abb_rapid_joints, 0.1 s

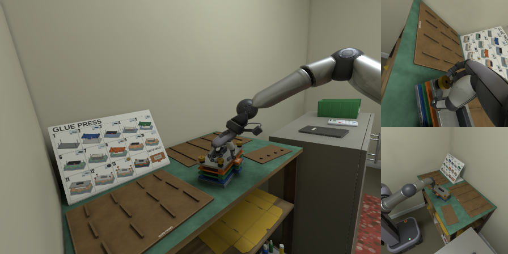R joints 131 23 42 94 -38 -28 -19, 534 14 94, 0 0 -100, 57 82 0, 19, tips 14 18 90, 14 64 92, 5 36 62, -9 34 55. Torso joints 629. Base. Camera 156 427 366, 77 -59 -24, -62 -78 -10
MoveAbsJ [131.2,23.1,42.0,94.5,-38.1,-28.3,-18.9], vmax, fine, tool0;
g_MoveTo 19.3;
Set_thumb [14.0,18.0,90.2];
Set_index [13.8,63.5,92.2];
Set_middle [5.5,36.4,62.3];
Set_ring [-8.8,34.1,55.4];
Set_torso [628.7];
Set_base [0.0,0.0,0.0];

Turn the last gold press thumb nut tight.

MoveAbsJ [127.5,21.2,44.1,87.7,-37.0,-31.2,-21.2], vmax, fine, tool0;
g_MoveTo 18.1;
Set_thumb [14.1,18.1,90.1];
Set_index [13.7,61.1,91.6];
Set_middle [5.5,37.1,62.1];
Set_ring [-8.7,34.1,55.5];
Set_base [0.0,-0.1,0.0];
